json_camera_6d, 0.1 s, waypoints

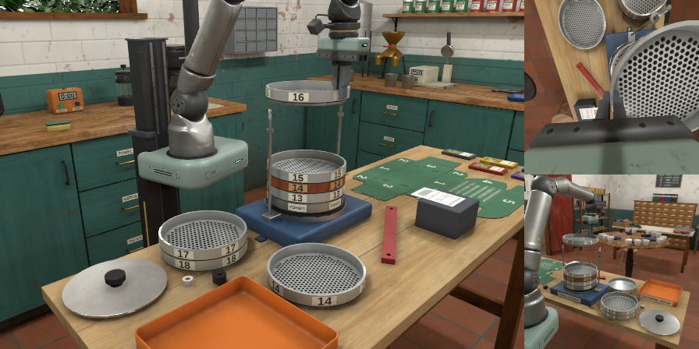R 177 -186 983, 0 94 34, -68 -25 69, 5. Base. Camera 512, 0 -94 -34
{"arm": {"position": [0.177, -0.186, 0.983], "rotation": [-0.736, 0.229, -0.638, -0.677, -0.246, 0.693], "gripper": 0.005}, "base": [0.000, 0.000, 0.000]}

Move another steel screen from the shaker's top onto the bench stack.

{"arm": {"position": [0.161, -0.214, 0.964], "rotation": [-0.735, 0.230, -0.638, -0.678, -0.248, 0.692], "gripper": 0.000}, "base": [0.000, 0.000, 0.000]}
